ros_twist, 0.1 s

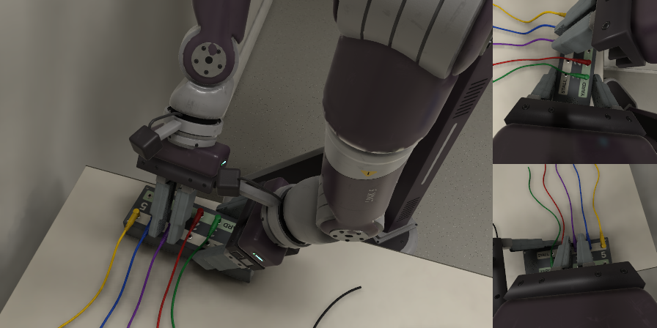R 453 206 856, 44 39 -81, 67 -74 0, 14. L 395 231 834, 43 -47 -77, -74 -68 0, 65. Camera 533 537 1460, -29 -51 -81, -90 43 5

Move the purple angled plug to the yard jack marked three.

right_twist: {linear: {x: -0.001, y: -0.004, z: 0.000}, angular: {x: 0.00, y: 0.00, z: 0.00}}
right_gripper: {position: 0.014}
left_twist: {linear: {x: 0.000, y: 0.000, z: 0.000}, angular: {x: 0.00, y: 0.00, z: 0.00}}
left_gripper: {position: 0.055}
